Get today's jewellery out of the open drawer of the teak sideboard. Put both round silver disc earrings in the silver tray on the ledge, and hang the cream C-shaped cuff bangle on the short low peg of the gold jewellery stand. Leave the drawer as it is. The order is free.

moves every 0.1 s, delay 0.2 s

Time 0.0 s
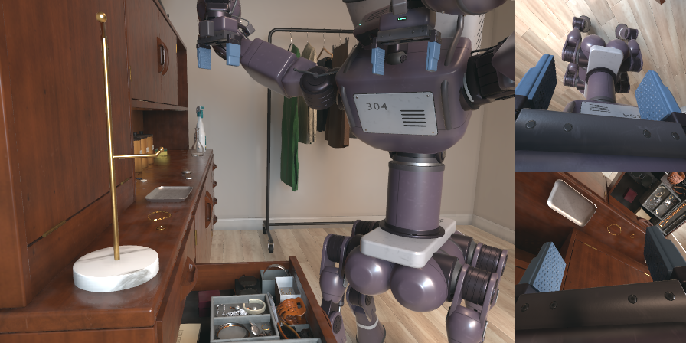C509 R476475487500600500576500435094e477444573 L574482434500600501424500565094e611466360

hold
Re497505499
R500500500e492512498
Re490515497
Re491514497
Re492512497
Re494510498
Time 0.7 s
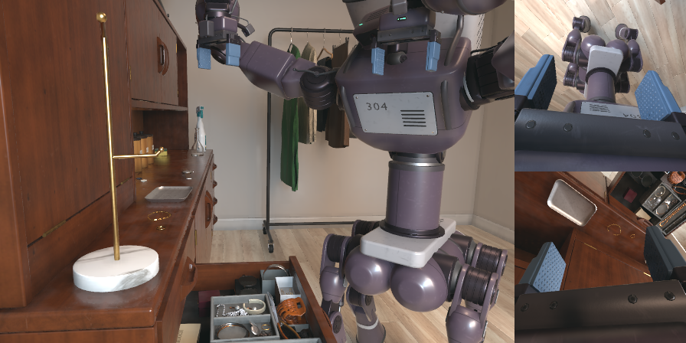C509 R476475487500600500576499435094e475447572 L574482434500600501424499565094e611466360

Re496506498
Re497505499
hold
R500500501e498503498
Re498504500
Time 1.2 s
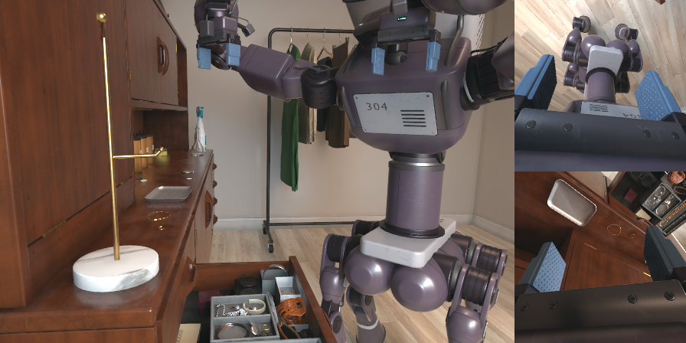C509 R476475487500600500576500435094e472451571 L574482434500600501424499565094e610466360

R500501500500500500460
R502505495500502499460
R504510489500505498460
R508521479501509497500e484515478
R511530470501513495500
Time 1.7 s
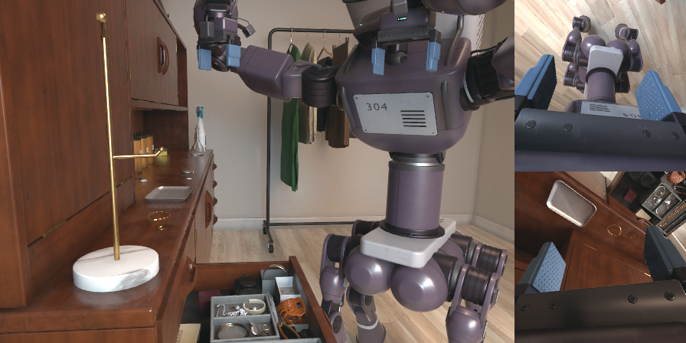C509 R477477485502600500574499433093e470454568 L575482434500600501424499565094e610466360

R514536462501515495460
R515538460501516494460
R515539460501516494467
R515538460501517494500
R516538460501517494500
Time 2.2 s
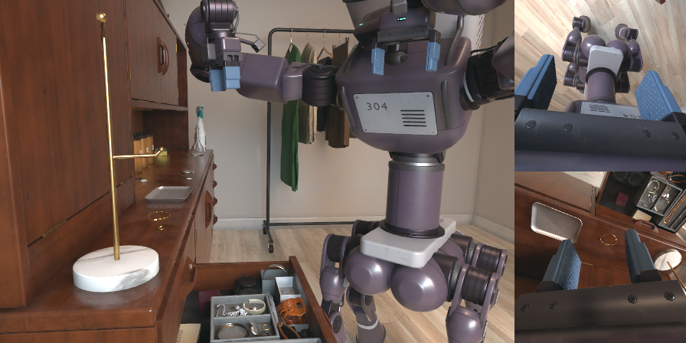C509 R484495467511599501555494416054e459468549 L574483434500600501424500565094e610466360

R516539460500517494500e492526462
R515539460500517494500
R515538460501517494500
R515538459501516493500
R515539459501516493500
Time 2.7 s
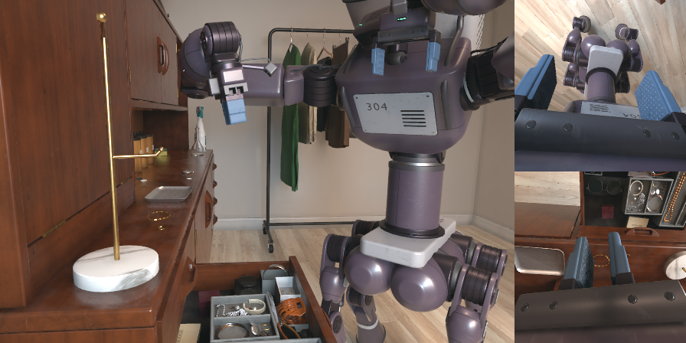C509 R492514447521598498527492404021e455482529 L574482434500600500424500565094e610466360

R514539460500517494500
R515538460500517494500
R515538459500517494500
R515539459501517494500
R514539459501517494500
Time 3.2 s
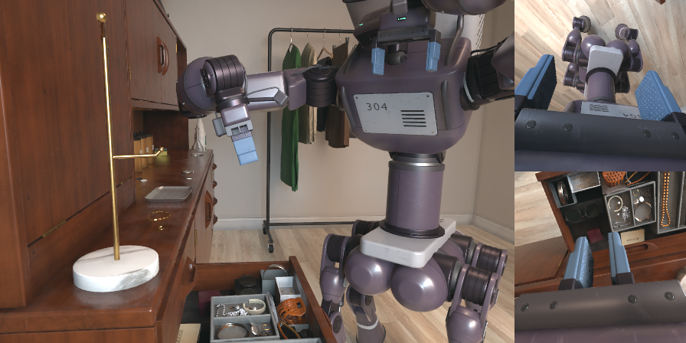C509 R500534426531595492498493400021e457498512 L575482434500600500424500565094e610466360

R514538459501517494500
R513539460500516494500
R512540462500516494500
R508541467500514495500
R505542471501512496500
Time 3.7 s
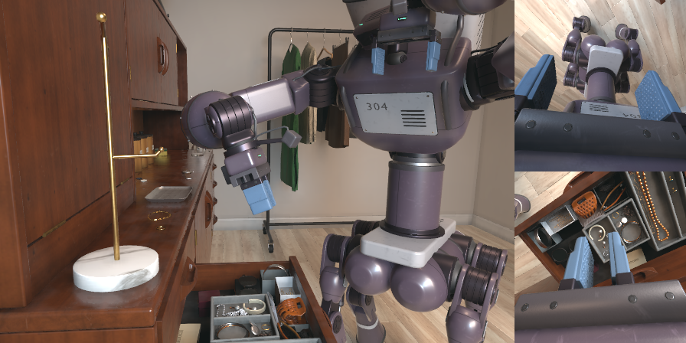C509 R507554406538591485469497405021e464512497 L574482434500600501424500565094e610466360

R500543477500510497500
R497544481500508498500
R493544487500505498500
R492543491500503499500
R490540495499502500500
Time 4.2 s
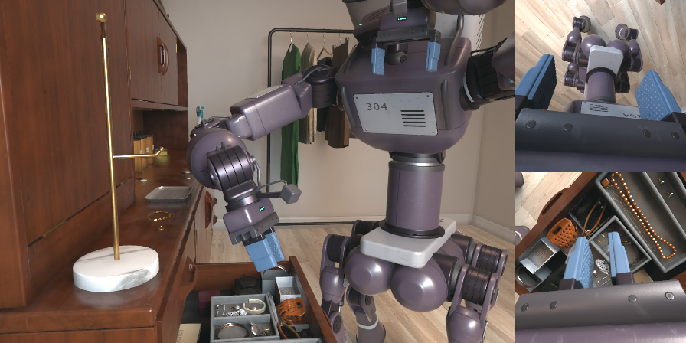C509 R508575395540589480454500411021e473524489 L574482434500600501424500565094e610466360

R490535497
R492527499500501500500
R495517500
R498509500
hold
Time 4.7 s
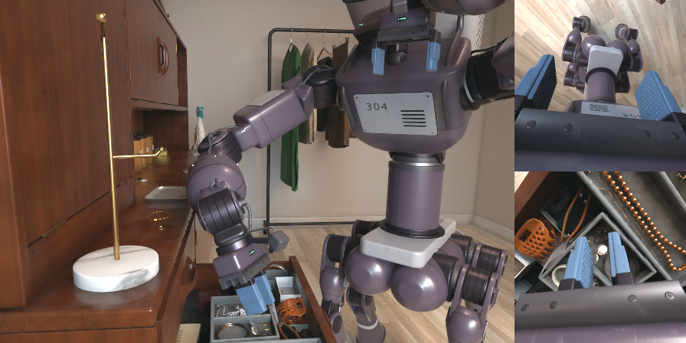C509 R504590394540589479453500412021e477530488 L574482434500600501424500565094e610466360

hold
hold
R500506501
R501512502
R502518503500499500500
R501518503
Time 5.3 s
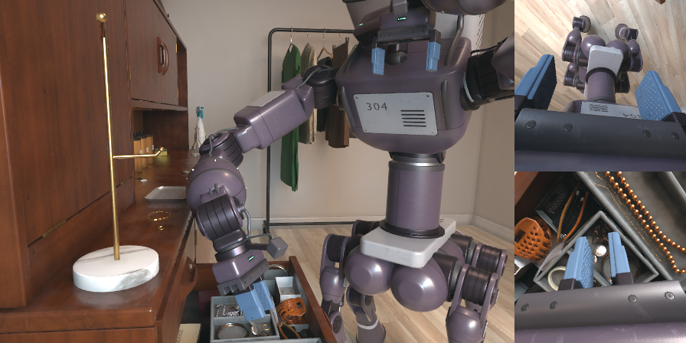C509 R504593394540589479452500412021e477531488 L575482434500600501424499565094e610466360

R501515502
R500511501
R500506500
hold
hold
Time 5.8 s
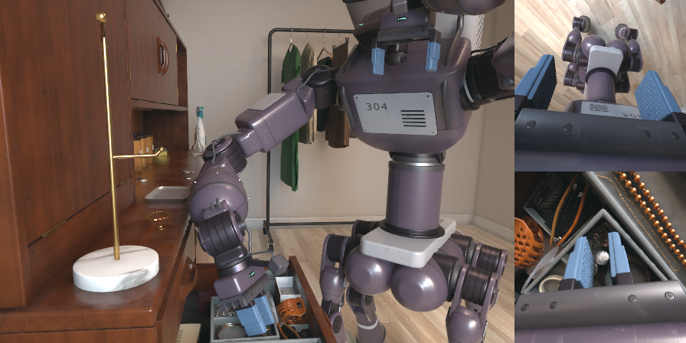C509 R505601395540589479453500412021e480534488 L574482434500600501424499565094e610466360

R500500500500500500496
hold
hold
R500500500500500500496
hold
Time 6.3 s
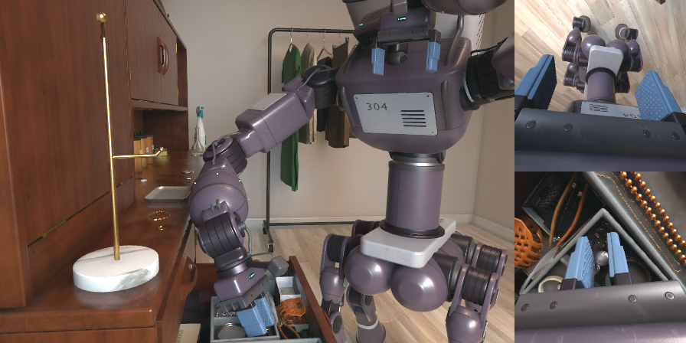C509 R505601395540589479453500412018e480534488 L574483434500600501424499565094e610466360

hold
R500500500500500500496
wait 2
R500493500
R500485500
R500474501500501500500
R501467504500503500500
R501458507501507501500
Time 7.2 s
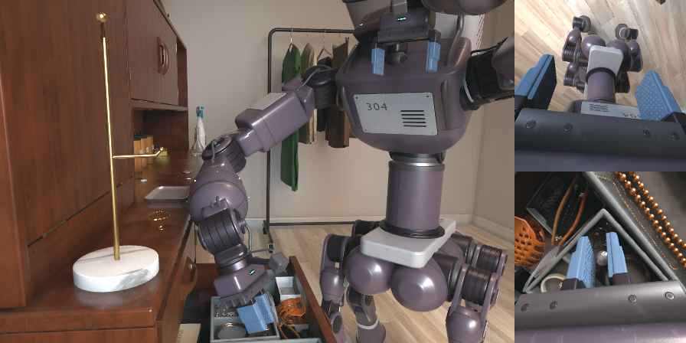C509 R504597395540589479453500412017e478532489 L574482434500600501424499565094e610466360

R500451512501510501500
R501447514502511501500
R501447516502512501500
R499449519502513501500
R495451524502514501500
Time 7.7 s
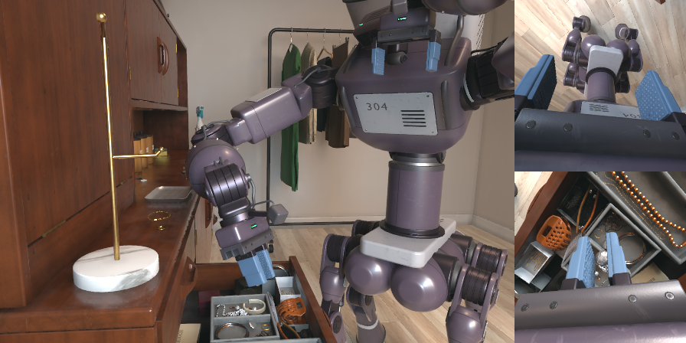C509 R505577399536590475442500418017e470524495 L575482434500600501424499565094e611466360

R489457531502514501500
R485464537502514501500
R480474543502514501500
R476481546502514501500
R473489547502513501500
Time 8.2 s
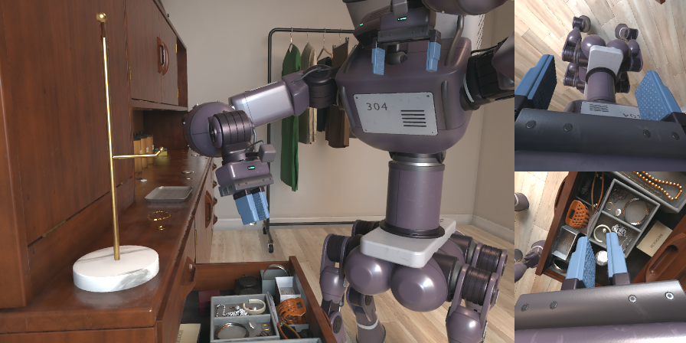C509 R501553413527592470424501435017e461512509 L575483434500600501424499565094e610466360

R472494548502512501500
R472497548502511501500
R472497548502511501500
R471497548502511501500
R471498548502511501500
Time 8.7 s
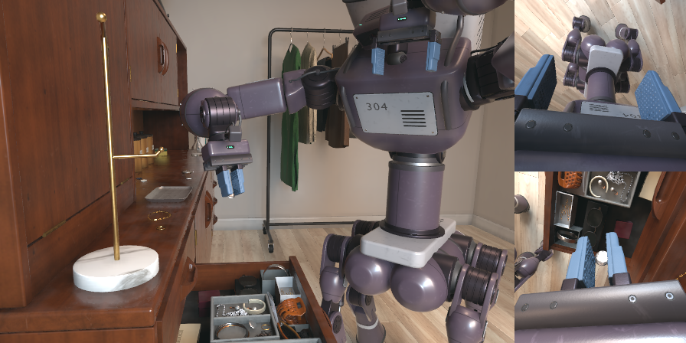C509 R488548436519593468412501453017e457500535 L574483434500600501424499565094e610466360

R471498548502511501500
R472498548502512501500
R472498548502512501500
R471498548502511501500
R470499546502510501500
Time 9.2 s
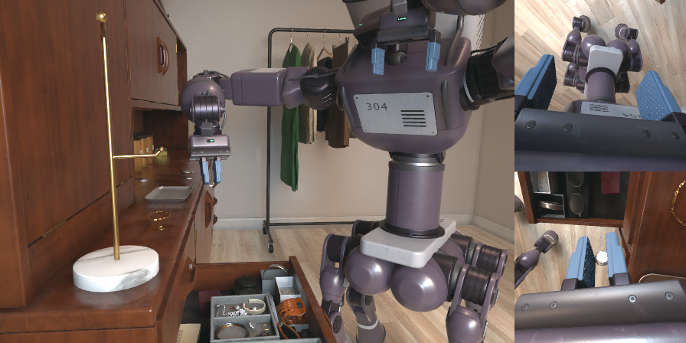C509 R474546461511594468404501472017e461480559 L574483434500600501424499565094e610466360

R469501543501509501500
R468505537501507500500
R467508533501506500500
R468510526
R471510520500502501500
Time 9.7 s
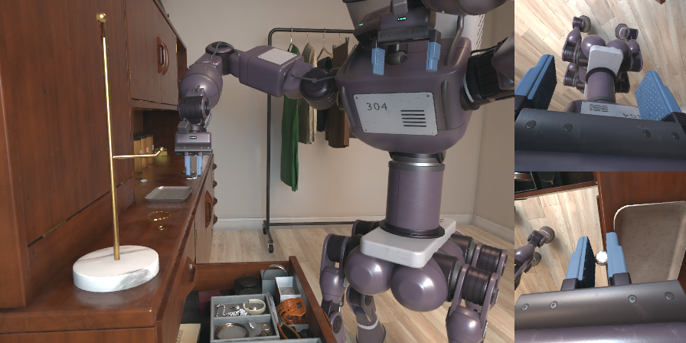C509 R457547485504595469401501489017e471454570 L575482434500600501424499565094e610466360

R478508512
R486506507
R493504503
hold
R500500500
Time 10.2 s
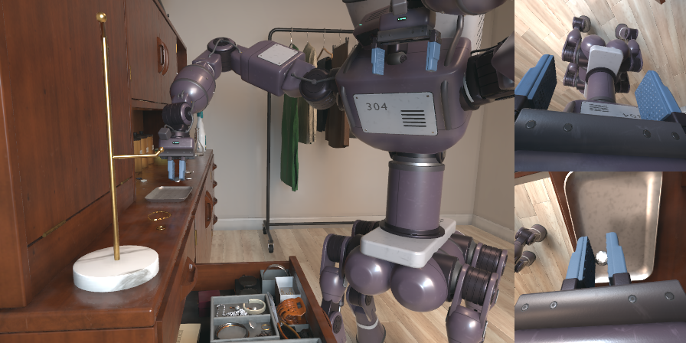C509 R445551493502595469400500492017e471454571 L574483434500600501424499565094e610466360

hold
hold
R498505501
R496511502
R495516503
R495517502
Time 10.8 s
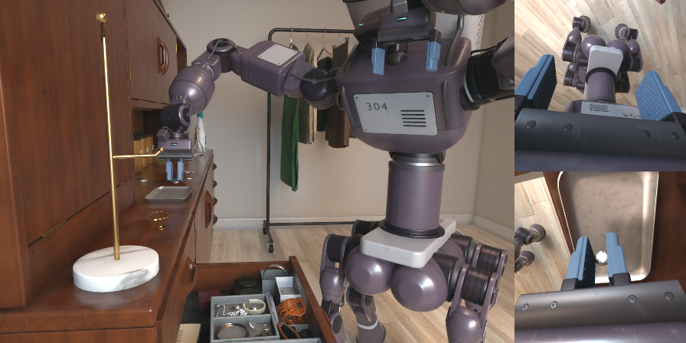C509 R445552493502595469400500492017e471454571 L575482434500600501424499565094e610466360

R496514502
R498510501500500500510
R500505500500500500505
hold
R500500500
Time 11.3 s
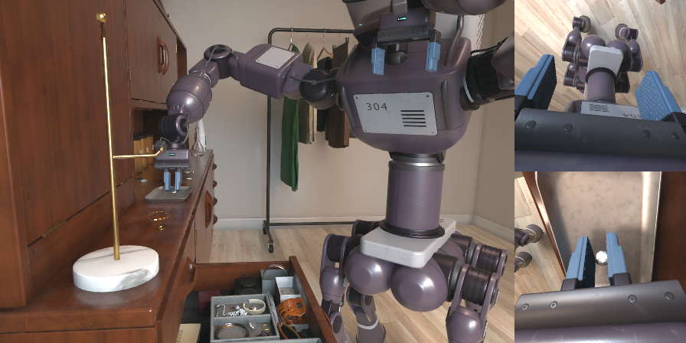C509 R443559494502595469400500492017e469460570 L574482434500600501424499565094e610466360

hold
hold
hold
hold
hold
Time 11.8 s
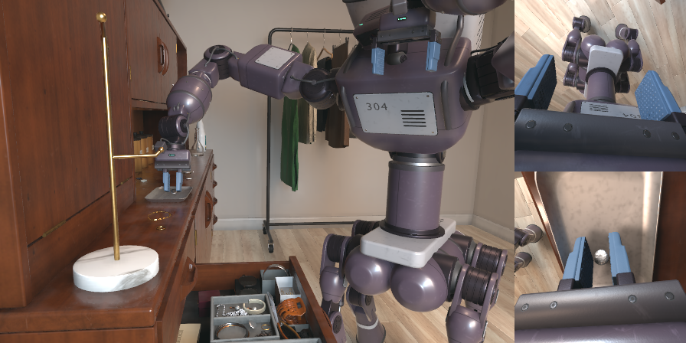C509 R443559494502595469400500492022e469460570 L574483434500600501424499565094e610466360

R501493500
R504485499
R516476493
R529474486e507485503
R539475478501500500500e504492503
R542480471
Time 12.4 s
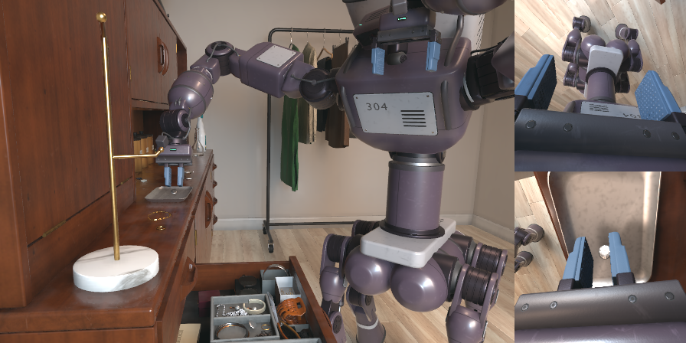C509 R445554493502595469400500492022e470456570 L574482434500600501424500565094e610466360

R540488463502500501500
R537494457502499502500
R532500452503499503500
R529502450503499503500
R527503449503499503500e478566456
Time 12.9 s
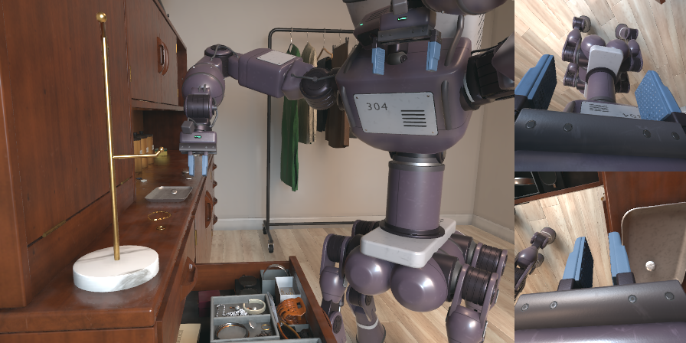C509 R465545477501596471400499492022e467462568 L575482434500600501424499565094e610466360

R527503449503499503500e483558447
R527503449503499503500
R528504449503499503500
R528504449503499503500
R528504449503499503500
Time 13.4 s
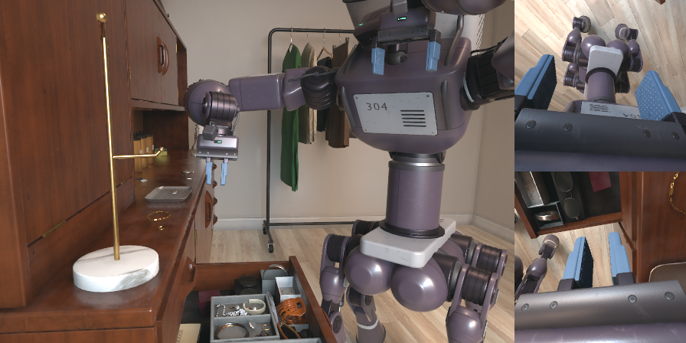C509 R481547449496597477401493489022e457498539 L574482434500600500424500565094e610466360

R527504449503498503500
R526506449503498503500
R525511449503499503500
R524518451503499503500
R519528456502499502500
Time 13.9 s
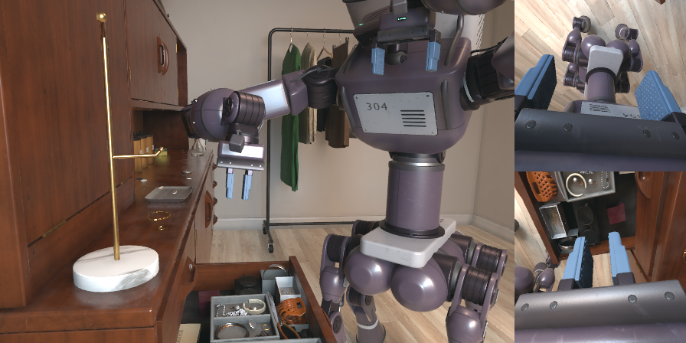C509 R494549423491598483402489486022e461511506 L574482434500600500424500565094e610466360

R514538461502499501500
R506547469501500501500
R501553477
R497556484
R497555487
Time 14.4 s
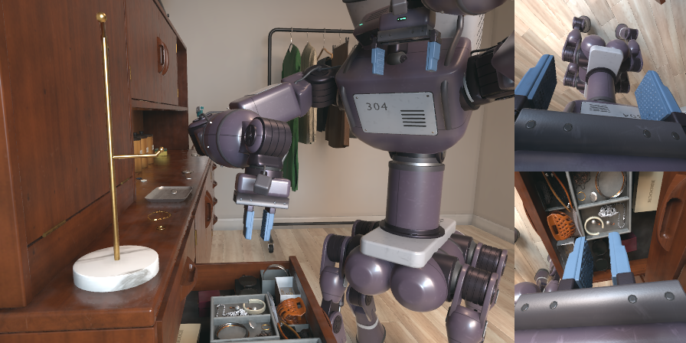C509 R502564404488598487402486484022e470519489 L574483434500600501424500565094e610466360

R497549491
R497542496
R497530499
R499520501
R500509501
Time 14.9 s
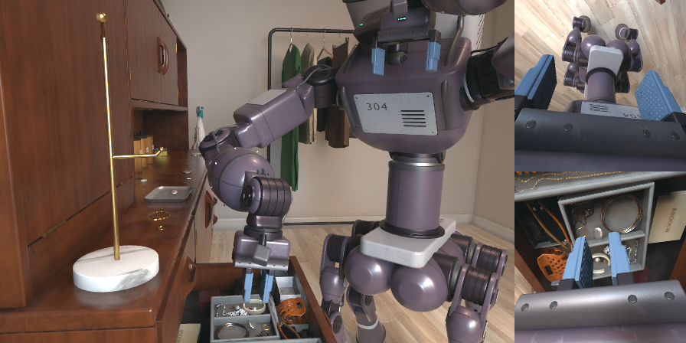C509 R501589398488598486402486485022e478529485 L574483434500600501424500565094e610466360

hold
hold
hold
R499502500500502500500
R499503499500504500500
R499506499500509500500
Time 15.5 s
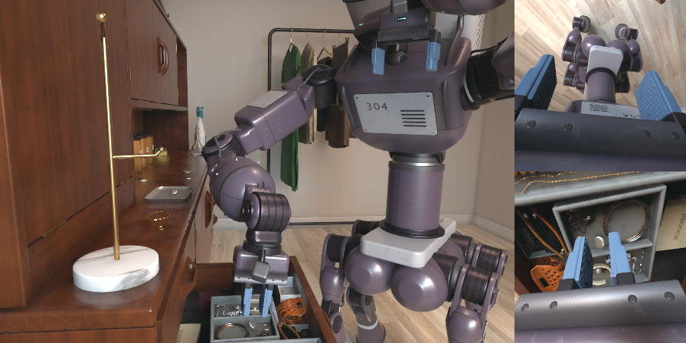C509 R501594398488598486402486485022e480532485 L574483434500600501424499565094e610466360

R499508499500512500500
R499510500500513500500
R499509500500513500500
R499508500500510500500
R499508499500507500500
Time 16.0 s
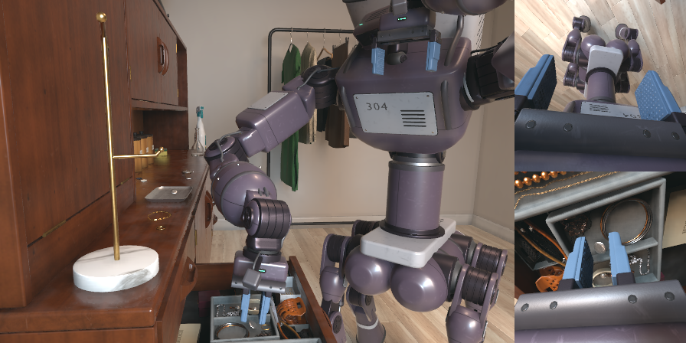C509 R500597397486598488401486500022e482534484 L574483434500600501424499565094e610466360

R500508499500504500500
R500508500
hold
hold
R500501500500500500490
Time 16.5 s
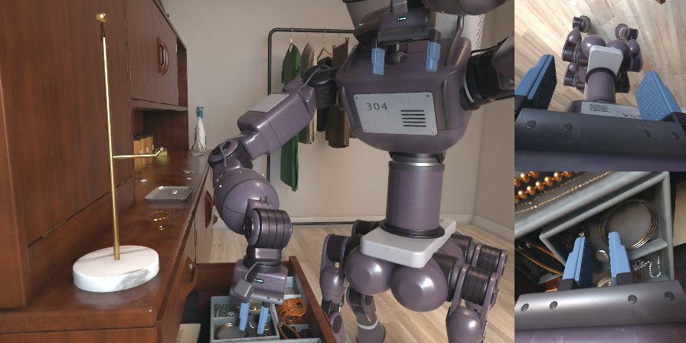C509 R500602397485598490402486511022e484536484 L574482434500600501424499565094e610466360

hold
hold
hold
hold
hold
hold
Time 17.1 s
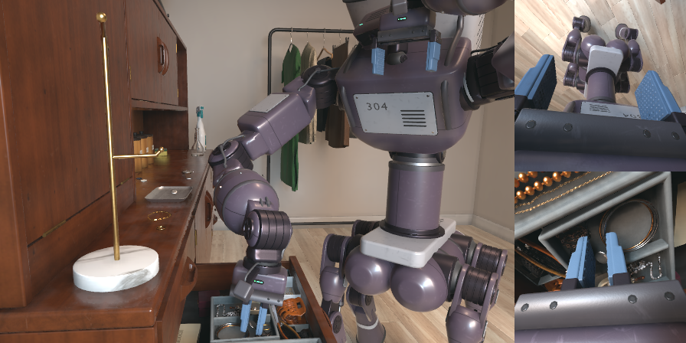C509 R500602397485598489402486511012e484536484 L574483434500600501424499565094e610466360

hold
R501501500
R502501500
R503501500500500500497
R504501500
R504501499
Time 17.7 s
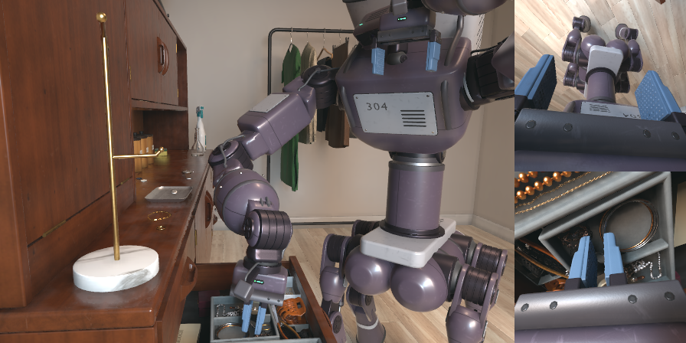C509 R501601397485598490402486511012e484536483 L574483434500600501424499565094e610466360

R505501499
R505503499
R506503499
hold
R505503500
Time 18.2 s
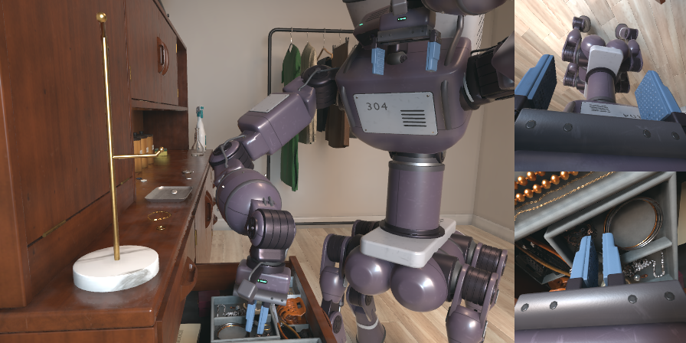C509 R502601397485598490402486511010e485536483 L574483434500600501424500565094e610466360

hold
hold
hold
hold
hold
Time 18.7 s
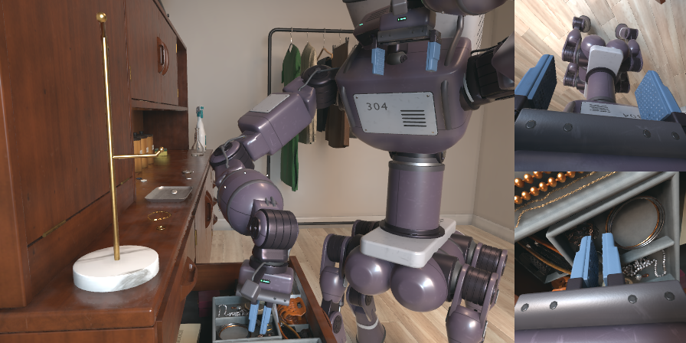C509 R503601397485598490402486511009e485537483 L575483434500600501424499565094e610466360

R499497500500500500497
R499492500
R499486499
R500483499
R500485500500500500497
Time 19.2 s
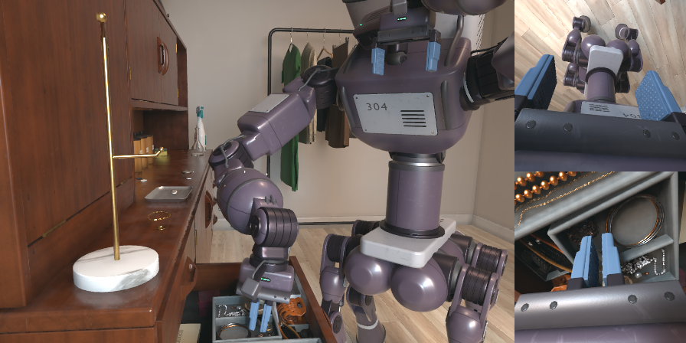C509 R503599397485598490402486511003e484536483 L574482434500600501424499565094e610466360

R500491500
hold
hold
hold
R500500500
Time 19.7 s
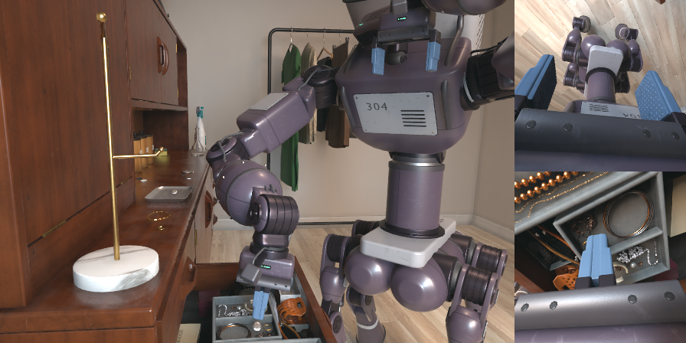C509 R503594397485598490402486511000e483534483 L574482434500600501424499565094e610466360

hold
R500500500500500500522
R500500500499498500500
R499500499497496499500
R499501499494493499500
R499501499492491498500
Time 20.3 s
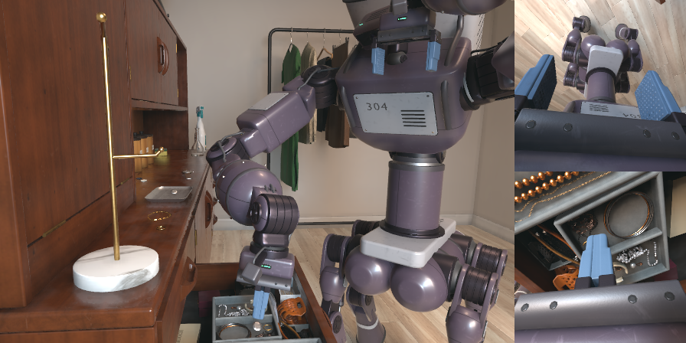C509 R503594397485598489401486510003e483534483 L574482434500600501424499565094e610466360

R499501499490489498500
R498500498490488497500
R499500498491489498500
R498499498492491498500
R500501499495494499500
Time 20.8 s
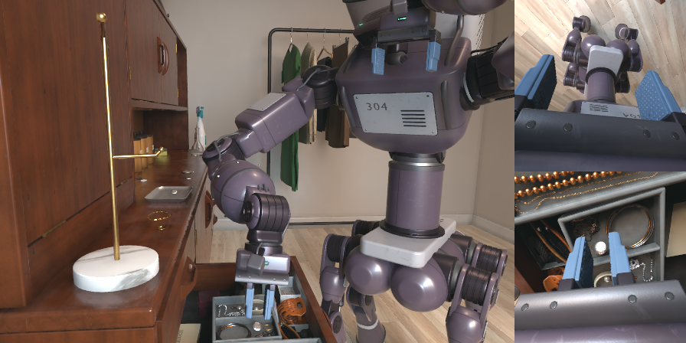C509 R502594396493595471401490493022e479535491 L574482434500600501424499565094e610466360

R499501500497496499500
hold
hold
hold
R502504500500499501500
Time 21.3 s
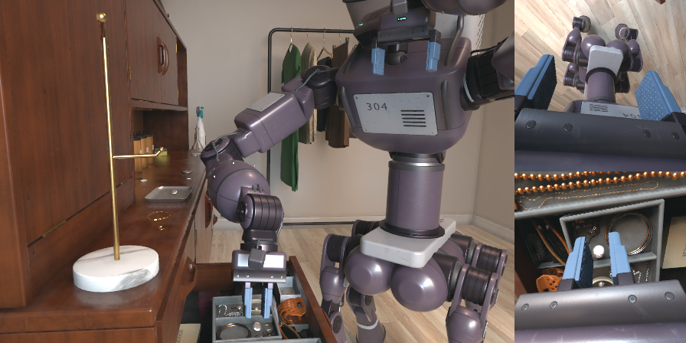C509 R502594396496594465401491487022e478535493 L574482434500600501424499565094e610466360

R503509501500497503500
R503514502501497503500
R502514502501497503500
R502512501
R501509500500499501500
R500505500
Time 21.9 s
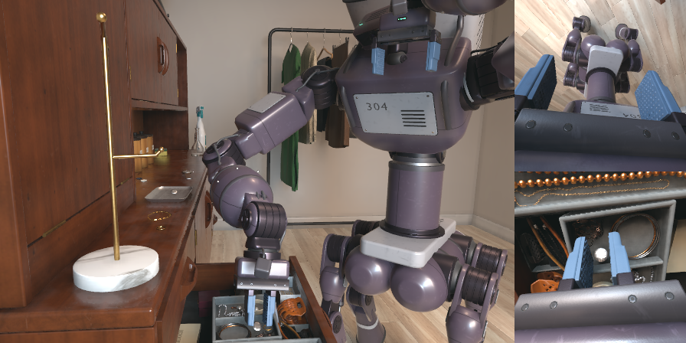C509 R503599396494594466402488483022e479536492 L574483434500600501424499565094e610466360

hold
hold
R500502501500500500496
hold
hold
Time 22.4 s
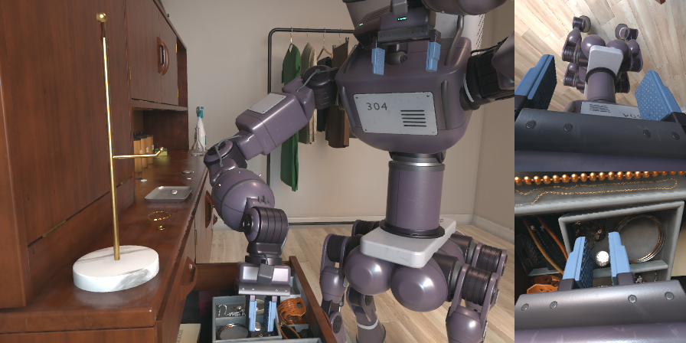C509 R504601396494594465403487482022e480537492 L574483434500600501424499565094e610466360

R500502500501500500496
R500502500501500500496
hold
R500502500500500500496
hold
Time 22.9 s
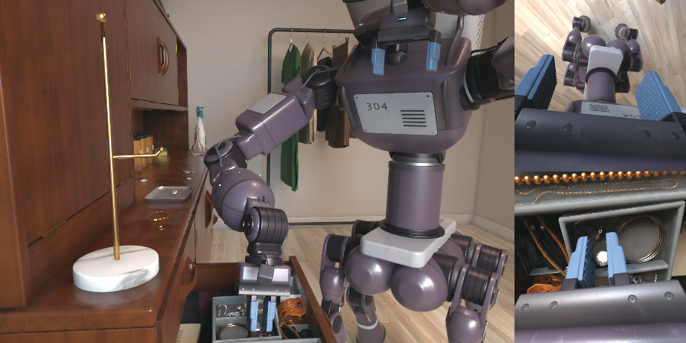C509 R504601396494594466403487482017e480537492 L575483434500600501424499565094e610466360

hold
R500495500
R500487501
R500474501
R500465504
R501455508500501499500
R502451513
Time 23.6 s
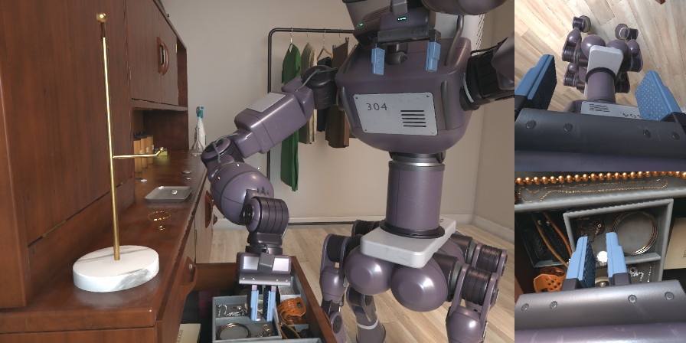C509 R504592397494594466403487482017e477534493 L575482434500600500424499565094e610466360

R502447515500501499500
R501446517501501499500
R499447520501502499500
R495450525501502499500e481473517
R489456531501502498500
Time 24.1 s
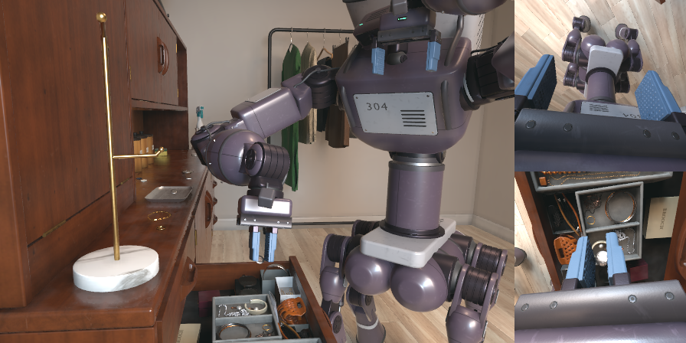C509 R504566405494594466402489484017e468523498 L574482434500600501424499565094e610466360

R483463537
R477474543501501498500
R473482546501502498500
R470489547
R469493547500501499500
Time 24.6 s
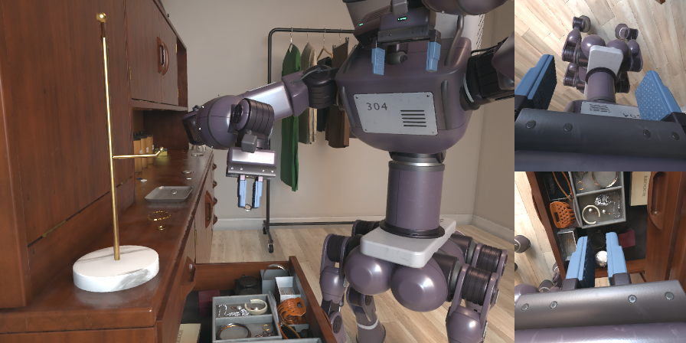C509 R495549424496594467401492487017e459511517 L574483434500600501424499565094e611466360

R468496547500501499500e494469558
R468497547501502499500e498464556
R468497546501502499500e502460554
R468496546501501499500
R468497546501501498500
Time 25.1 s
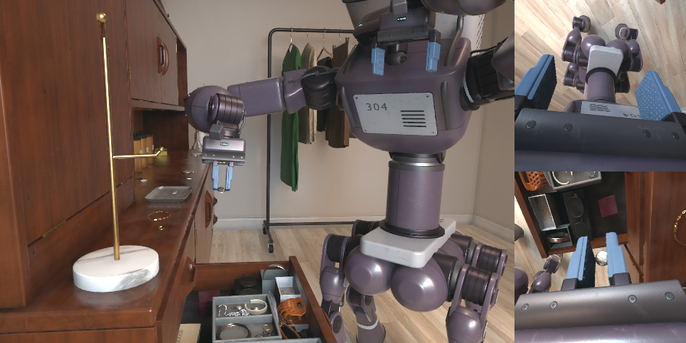C509 R481547445497595468401493489017e457499540 L574483434500600501424499565094e610466360

R468498545
R468499544500501499500
R467500541500501499500
R466504537
R465507532501501499500
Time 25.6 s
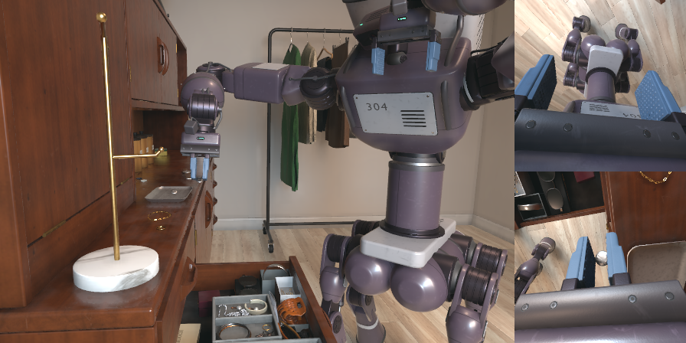C509 R463545470498595468400496491017e464470566 L575482434500600501424499565094e610466360

R466509526
R470510520
R478510513
R485507507
R493503503
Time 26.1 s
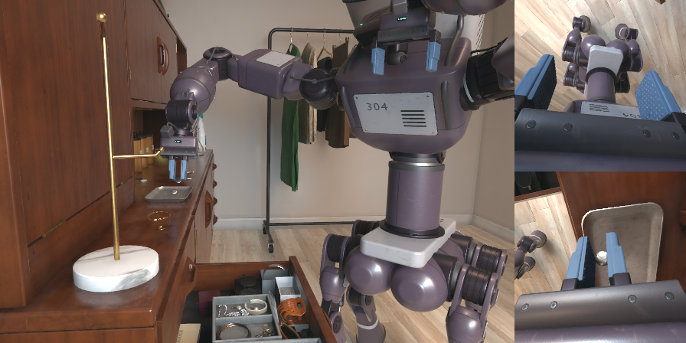C509 R448549482499595469400496492017e468462569 L574482434500600501424499565094e610466360

hold
hold
hold
R498506499
R496512499
R495518500
